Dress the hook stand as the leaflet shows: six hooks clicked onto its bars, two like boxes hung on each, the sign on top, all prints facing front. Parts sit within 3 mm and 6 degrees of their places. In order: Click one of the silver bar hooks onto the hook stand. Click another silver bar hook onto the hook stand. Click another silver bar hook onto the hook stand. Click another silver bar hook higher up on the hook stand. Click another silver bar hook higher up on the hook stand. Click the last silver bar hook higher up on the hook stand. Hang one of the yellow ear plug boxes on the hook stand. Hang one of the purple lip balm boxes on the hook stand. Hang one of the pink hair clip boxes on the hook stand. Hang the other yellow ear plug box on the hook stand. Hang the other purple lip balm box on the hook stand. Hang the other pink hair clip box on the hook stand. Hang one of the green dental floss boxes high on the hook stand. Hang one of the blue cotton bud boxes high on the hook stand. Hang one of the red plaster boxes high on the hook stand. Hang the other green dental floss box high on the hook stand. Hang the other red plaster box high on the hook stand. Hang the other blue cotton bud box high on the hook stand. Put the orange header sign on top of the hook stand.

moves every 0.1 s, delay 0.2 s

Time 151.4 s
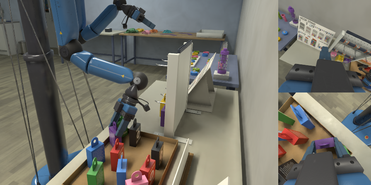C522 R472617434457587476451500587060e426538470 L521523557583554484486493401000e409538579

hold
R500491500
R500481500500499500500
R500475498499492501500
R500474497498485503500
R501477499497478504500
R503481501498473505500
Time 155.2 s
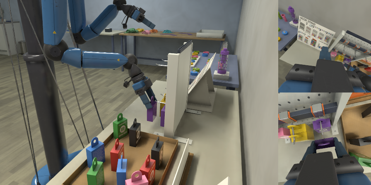C522 R515606474546587480460500409060e413537468 L521523557583554484486493401000e409538579

R512504495500500500500
R508504496500500500511
hold
hold
hold
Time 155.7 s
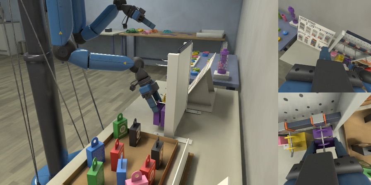C522 R523610471545586479459499409060e420538470 L521523557583554484486493401000e409538579

hold
hold
hold
hold
R493494503
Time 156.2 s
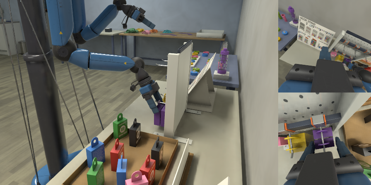C522 R522609471546586479459499409071e420538470 L521523557583554484486493401000e409538579

R487488506
R484486507501500501500
R482487507502500502460
R481491505504501504460
R481495501506504506460
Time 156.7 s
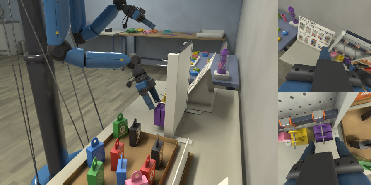C522 R516604474544587480459500409071e413537468 L521523557583554484486493401000e409538579

R483498493506508506468
R486499486506511506500
R489499481505513506500
R490499477505515505500
R492499471505520504500
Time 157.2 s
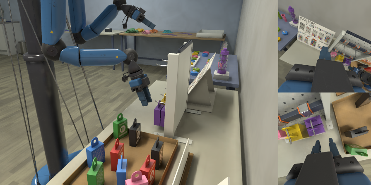C522 R508602470533593484447504415031e410537468 L521523557583554484486493401000e409538579

R492499465505524504500
R493498461505527504500
R493498458505529504500
R494498457504529503500
R495498457504529502500
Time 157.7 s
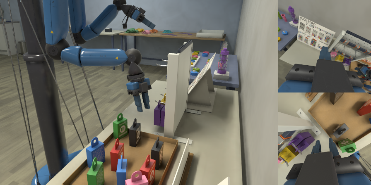C522 R503602452519597483416507446030e412537472 L521523557583554484486493401000e409538579

R495498456504530502500
R495498456504530501500
R496498455503530501500
R496497454503530501500
R497497453503530500500
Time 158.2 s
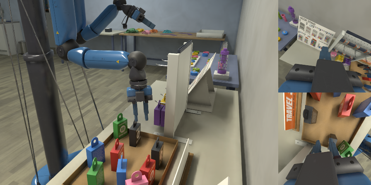C522 R499601426505599486400506506030e425538471 L521523557583554484486493401000e409538579

R497497453503529500500
R497497451503529499500
R497496450503529499500
R497496449504529499500
R497496449504529499500
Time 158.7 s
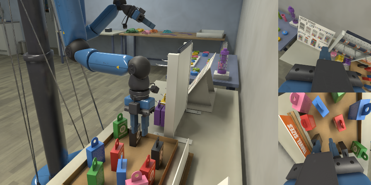C522 R497599399500600492419505559030e439536458 L521523557583554484486493401000e409538579

R497497448503529499500
R498498449502527499500
R498500456502523499500
R498502465502518499500
R499504476501512499500
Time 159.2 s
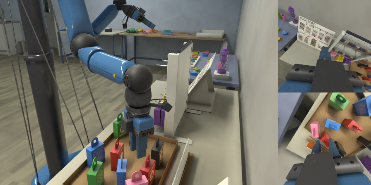C522 R496599372499600499460501592030e450528437 L521523557583554484486493401000e409538579

R499504487500507500500
R499503495
hold
hold
hold
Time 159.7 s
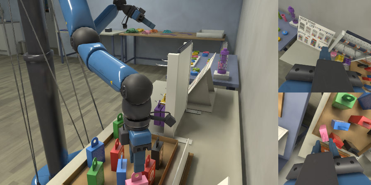C522 R495601365500600500472499596030e452523429 L521523557583554484486493401000e409538579

hold
R500508500500498499500
R500516501500496499500
R500521500
R501522500
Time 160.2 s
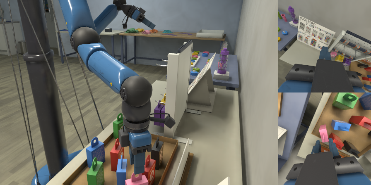C522 R495604365500600500469500595030e453523429 L521523557583554484486493401000e409538579

R500517500
R500511500
R500505500
hold
hold
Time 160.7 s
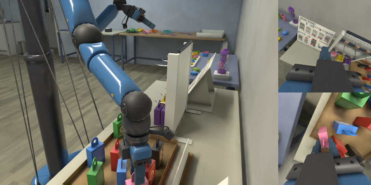C522 R495612365500600500468500595030e455520426 L521523557583554484486493401000e409538579

R500500500500500500470
hold
hold
hold
R499499500
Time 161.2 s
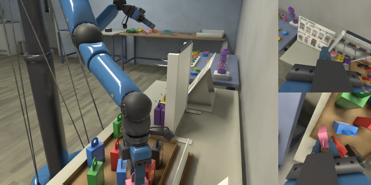C522 R495612365500600500468500595030e455520425 L521523557583554484486493401000e409538579

hold
hold
hold
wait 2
R500492500
R500483500
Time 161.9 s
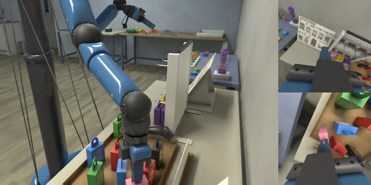C522 R495612365500600500468500595002e455520426 L521523557583554484486493401000e409538579

R501477498497498500500
R502474497494495500500
R508475498490491497500
R514477501486487494500
R519479510487481493500
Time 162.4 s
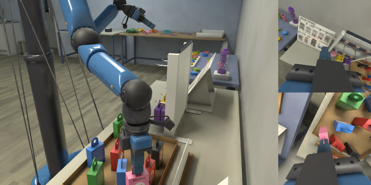C522 R496603364501600496465504593002e452524431 L521523557583554485486493401000e409538579

R523482519489477493500
R525485527492474494500
R524488535494471495500
R521490541496470497500
R518492546497470499500
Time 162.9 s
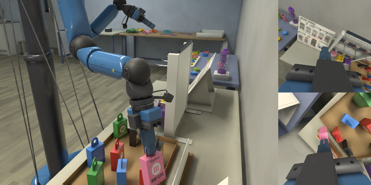C522 R506592372518596478435528571002e445532446 L521523557583554485486493401000e409538579

R516493550497470499500
R514494552497470499500
R510496551496471501500
R506498549496471502500
R502500545496471504500
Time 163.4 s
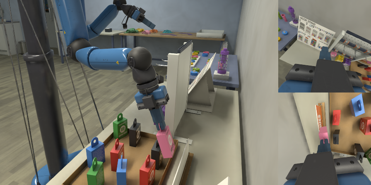C522 R516588397532594486409534522002e438536459 L521523557583554485486493401000e409538579

R498503542495471505500
R494505540494471506500
R491506538494472507500
R490506538495472507500
R489506538495471507500
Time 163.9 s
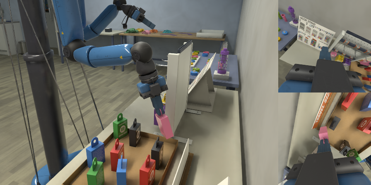C522 R516589424529596494411524462002e430538468 L521523557583554485486493401000e409538579

R488507537496471507500
R488507536497472507500
R487507534497472508500
R487507533497471508500
R487506531497471508500
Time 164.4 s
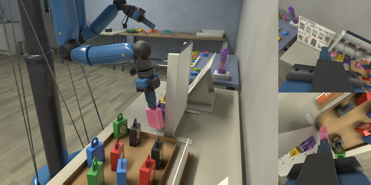C522 R511592443519598498438510422002e425538471 L521523557583554484486493401000e409538579

R486506529496472508500
R488506528497472508500
R490505529498471507500
R493505530499471505500
R496505531500471503500
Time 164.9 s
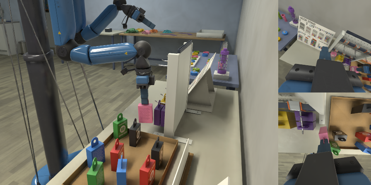C522 R504596460504600497488498401002e422538471 L521523557583554484486493401000e409538579

R500505533501471502500
R502505534501471501500
R504505535502470501500
R505505535502470501500
R506506536502470500500
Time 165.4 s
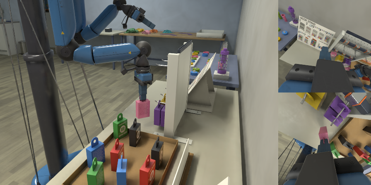C522 R503599479500600497548497413002e424538471 L521523557583554485486493401000e409538579

R506507536502471500500
R506509533501474500500
R506511528501478500500
R504512519501485500500
R502513510501492500500
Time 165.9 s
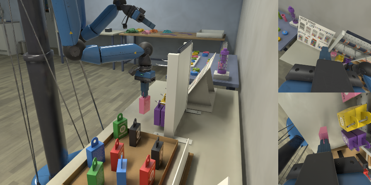C522 R506603498500600499587500450002e432538473 L521523557583554485486493401000e409538579

R501514504
R500515501
R499513500
R499510500500500500528
R500506500
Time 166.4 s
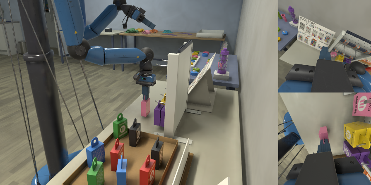C522 R507611502500600500592500460002e434538474 L521523557583554484486493401000e409538579

hold
hold
hold
hold
hold
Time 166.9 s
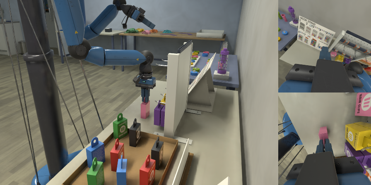C522 R507613502500600500592500460016e434537474 L521523557583554484486493401000e409538579

hold
R499499500
hold
hold
hold
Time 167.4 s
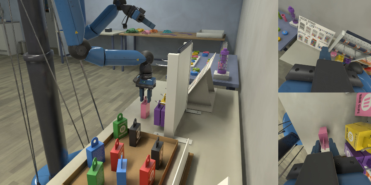C522 R507613502500600500592500460030e434538474 L521523557583554484486493401000e409538579

R500491500
R500480500500501500500
R500473500500505498500
R499472500499511497540
R499479501499520496540
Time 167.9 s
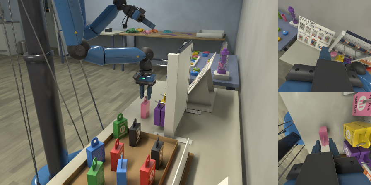C522 R507606502501600500590499457030e432538474 L521523557583554484486493401000e409538579

R500489501499526494540
R500495500500528492540
R501497500501528492540
R501497501501528491531
R501498500501528491500
